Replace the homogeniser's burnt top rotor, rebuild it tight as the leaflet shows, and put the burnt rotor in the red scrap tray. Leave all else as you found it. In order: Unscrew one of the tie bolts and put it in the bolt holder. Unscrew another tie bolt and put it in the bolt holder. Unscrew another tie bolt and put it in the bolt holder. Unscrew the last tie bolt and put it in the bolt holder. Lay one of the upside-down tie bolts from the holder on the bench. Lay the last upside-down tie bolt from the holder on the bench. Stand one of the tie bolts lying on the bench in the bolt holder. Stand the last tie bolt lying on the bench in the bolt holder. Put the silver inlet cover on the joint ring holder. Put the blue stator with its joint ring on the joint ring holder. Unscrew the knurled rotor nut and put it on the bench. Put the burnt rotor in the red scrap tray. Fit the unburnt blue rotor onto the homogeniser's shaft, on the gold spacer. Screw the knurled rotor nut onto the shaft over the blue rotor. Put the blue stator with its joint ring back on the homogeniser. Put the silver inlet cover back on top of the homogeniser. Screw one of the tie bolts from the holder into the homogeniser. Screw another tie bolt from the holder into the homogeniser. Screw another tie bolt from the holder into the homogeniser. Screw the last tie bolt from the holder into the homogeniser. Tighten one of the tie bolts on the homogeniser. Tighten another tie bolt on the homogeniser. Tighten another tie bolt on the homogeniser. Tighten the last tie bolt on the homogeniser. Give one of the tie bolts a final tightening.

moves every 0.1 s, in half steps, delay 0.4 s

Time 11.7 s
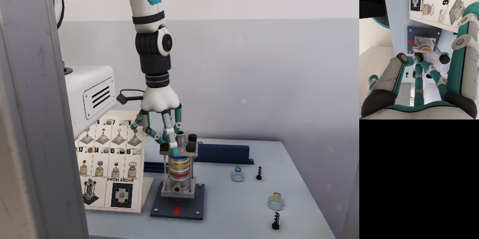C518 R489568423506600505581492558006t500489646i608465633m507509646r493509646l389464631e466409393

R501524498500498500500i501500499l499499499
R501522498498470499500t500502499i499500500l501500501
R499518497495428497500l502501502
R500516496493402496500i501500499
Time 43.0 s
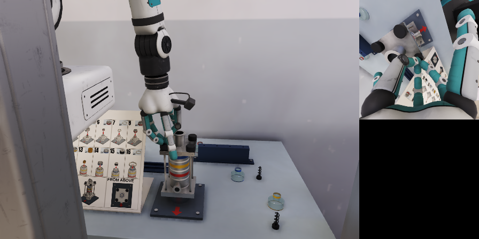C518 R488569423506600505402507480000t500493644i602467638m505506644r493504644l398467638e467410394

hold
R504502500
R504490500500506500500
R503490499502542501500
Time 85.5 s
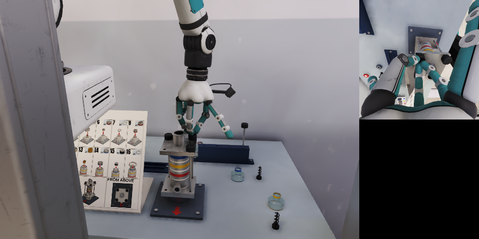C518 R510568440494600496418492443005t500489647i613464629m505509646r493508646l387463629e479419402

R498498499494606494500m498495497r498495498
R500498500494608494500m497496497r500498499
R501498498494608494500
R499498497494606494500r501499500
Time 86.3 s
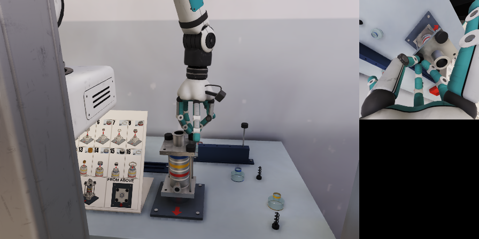C518 R510567439494600495408496539008t500489646i613464629m508509647r491509647l387463629e478418401

R499498497494606494500m498500500r501500500
R499498497494606494500
R498500499494608494500
R498500499494608494500m499500499
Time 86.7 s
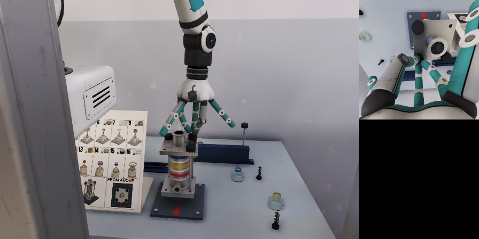C518 R510567439494600495472503596006t500489646i613464629m508509647r493508647l387463629e478418401

R499498497493608496500
R501498498493606496500
R501498498494606494500
R499500497494608494500
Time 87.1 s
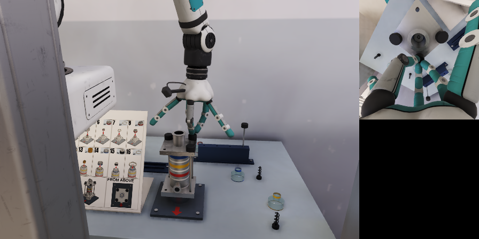C518 R510567439494600495549507587006t500489646i613464629m507509647r493509647l387463629e478418401

R499500497494608494500
R499498497494608494500
R499498497494606494500
R499498497494606494500
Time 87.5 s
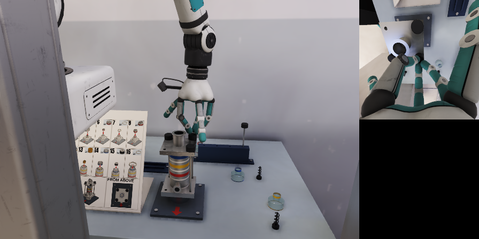C518 R510567439494600495593508535006t500489646i613464629m507509647r493509647l387463629e478419401

R499500497494608494500
R499498497494608494500
R499498497494606494500
R499498497494606494500
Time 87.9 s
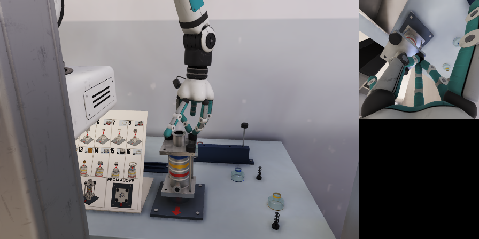C518 R510567439494600495586503449006t500489646i613464629m507509647r493509647l387463629e478418401

R499498497494608494500
R499498497494608494500
R499502497494598494500
R499512497496558498500
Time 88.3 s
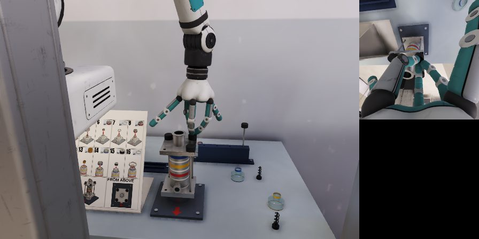C518 R510567439494600495524497403006t500489646i613464629m507509647r493509647l387463629e478418401

R498520499500510500500
R499516497504454502500
R499516497504412505500
R498516499504394505500r502500499
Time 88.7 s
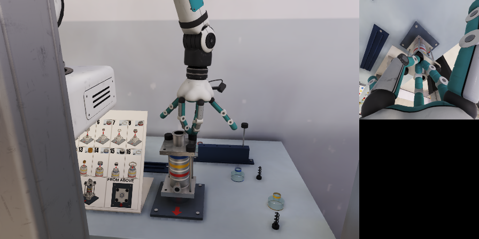C518 R510568439494600495453493412006t500489646i613464629m507509647r493509647l387463629e479419401

R498516499506390506500m499499501r502500500
R499516497508390506500r503500500
R497516496508390506500
R496516498506390506500t500502500
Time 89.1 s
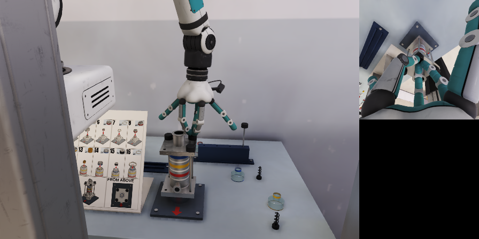C518 R510568439494600495490495401006t500489646i613464629m506509646r492508647l387463629e479419402

R496518498506390506500r504502500
R496518498505390507500t500503499m500502501r505503500
R495518497505390507500
R495518497505390507500t500504498m500503502r505504500
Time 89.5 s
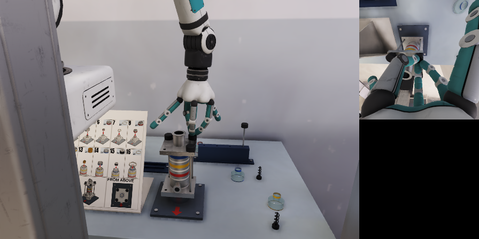C518 R510568439494600496564500423005t500488647i613464629m506507646r492507646l387463629e479419401

R496518495505390507500
R496518495505388507500
R496518495505388507500t500505497m500504502r506505501
R497518494505390507500m500505503r506506501
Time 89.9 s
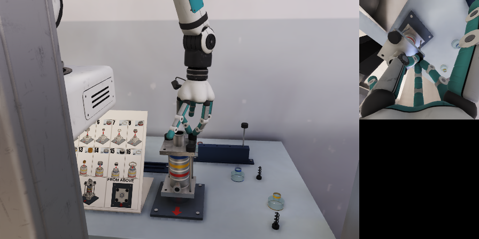C518 R510568439495600496599505491005t500488648i613464629m506507646r493506646l387463629e479419402

R497518494505390507500t500506497
R497518494505390507500t500506497m499505503r505507502
R498518495505390507500m499505503
R498518495504390505500m499505503r505507502
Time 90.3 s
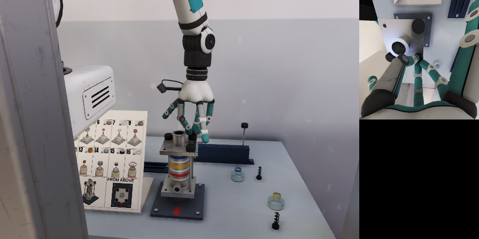C518 R510568439495600496575507566004t500488648i613464629m506506646r493506646l387463629e479419402

R497518494504390505500t500499501m500506503r504506502
R497518494503390506500t500497501r503507502
R497518494503390506500m501507503r502508502
R497518494503390506500t500497501r500506502
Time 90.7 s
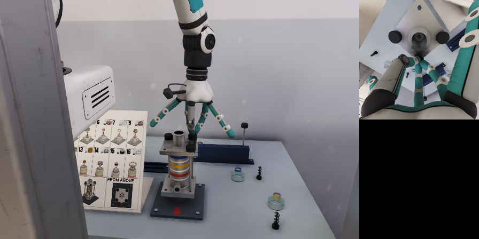C518 R510568439494600496516505599001t500492645i613464629m506507646r494506646l387463629e479419401

R497518494504390505500m502507503r498503501
R498516495504390505500t500496502r498502501
R498516495504390505500m503506504
R498516495505390507500t500495503r499501501
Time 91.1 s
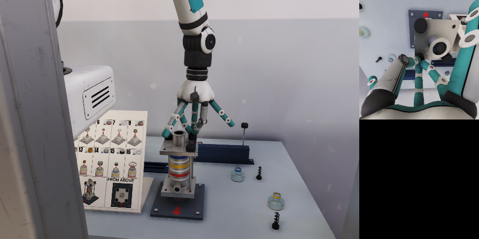C518 R510568439494600496433499574002t500492645i613464629m506508646r494507645l387463629e479419401

R498516495505390507500t500494504r500501501
R498516495506392506500
R498516495504420502500t500493504
R498518495502464501500t500492504m505504504
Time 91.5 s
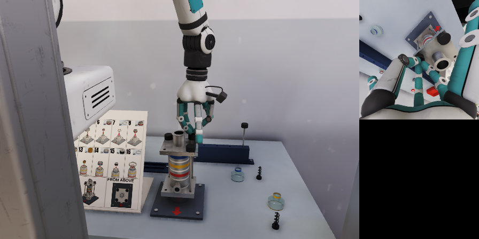C518 R510568439494600496400495504003t500492645i613464629m505509646r492507645l387463629e479419402

R500518496499490502500
Rt500491505r503501501
R500518496m506504504
Rt500490505m507504504
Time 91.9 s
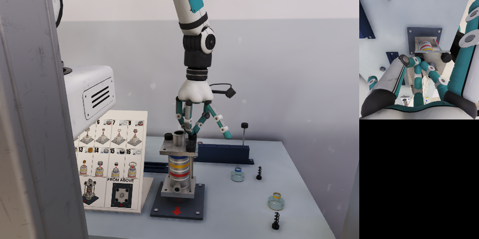C518 R510568439494600496418493444003t500493645i613464629m504510646r491507646l387463629e479419402

R500510496r503502500
R500498496500500500500t500489505m508504504
R500494496498530499500m507504503
R502496496496572495500t500493503m503501501
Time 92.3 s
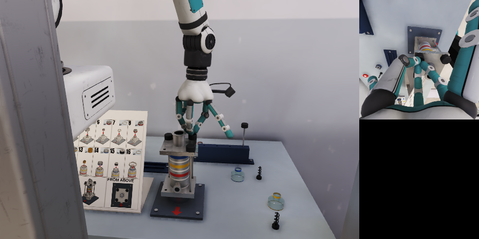C518 R510568439494600495418492443003t500492646i613464629m504509647r491507647l387463629e479419402

R499498497494598494500t500504498m497497498
R499498497494606494500t500507497m496497497
R499498497494608494500t500506497m496497497
R499498497494608494500
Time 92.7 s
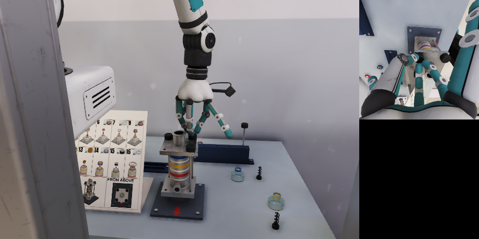C518 R510567439494600495410492457014t500482650i613464629m511512650r494509647l387463629e478418401

R498498499494608494500
R499498497494608494500
R499500497493606496500
R499500497493606496500
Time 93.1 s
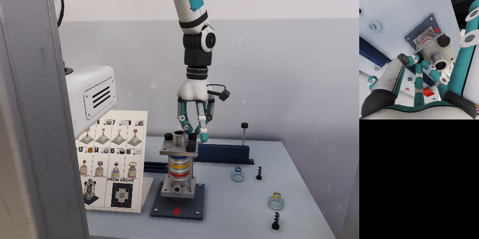C518 R510567439494600495406496533007t500489647i613464629m508509647r494509647l387463629e478418401

R501500498494608494500
R499498497494608494500
R499498497494608494500
R499498497494606494500
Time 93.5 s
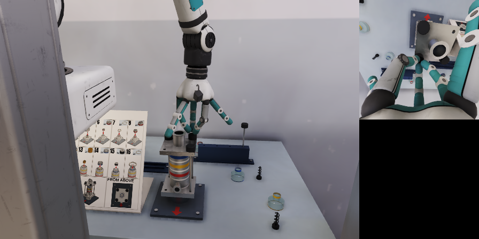C518 R510567439494600495449501586006t500489647i613464629m508509647r493509647l387463629e478418401

R498500499494606494500
R499500497494608494500
R499498497494608494500
R499498497494606494500
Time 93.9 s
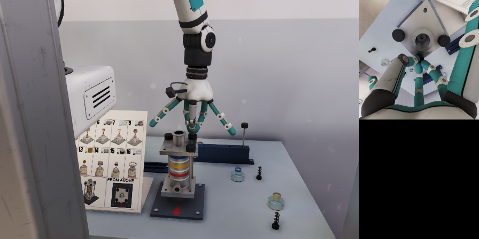C518 R510567439494600495535507593006t500489647i613464629m508509647r493509647l387463629e478418401

R499498497494606494500
R499500497494608494500
R499500497496608495500
R501498498496608495500
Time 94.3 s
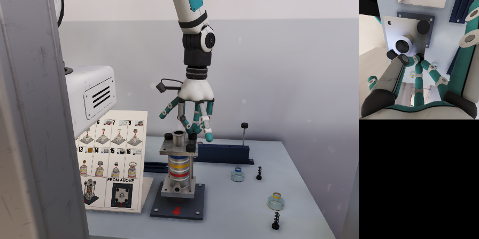C518 R510567439494600495591507540006t500489647i613464629m508509647r493509647l387463629e478418401

R499498497494606494500
R499498497493606496500
R499498497493608496500
R501498498494608494500
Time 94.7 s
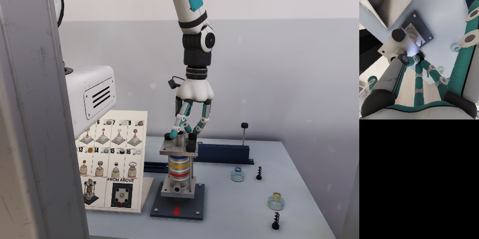C518 R510567439494600495593504463006t500489647i613464629m508509647r493509647l387463629e478418401

R499500497494606494500
R499500497494606494500
R499498497494608494500
R498502499494592494500
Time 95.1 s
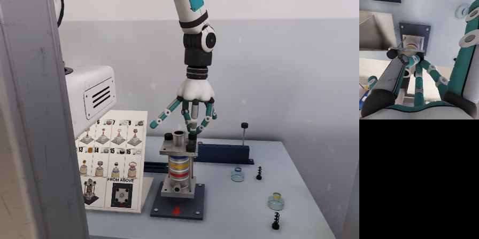C518 R510567439493600495538498408006t500489647i613464629m508509647r493509647l387463629e478418401

R498514499496550498500
R499518497500498500500
R499516497504444502500
R499516497504408505500r501500500
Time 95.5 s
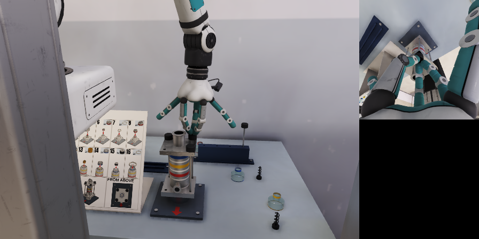C518 R510567439494600496462493408006t500489647i613464629m508509647r493509647l387463629e478418401

R498516499506392506500t500501500
R496516498508390506500r502500500
R497516496508390506500m499499501
R497516496506390506500r503501500
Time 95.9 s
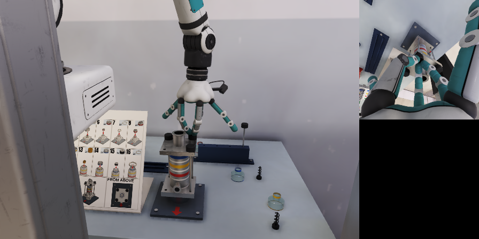C518 R510568439494600495474494404006t500489647i613464629m506509646r492508647l387463629e479419402

R496516498505390507500t500502499
R496516498505390507500m500501501
R495516497505390507500r504503500
R496516495506388506500t500503498m500502502
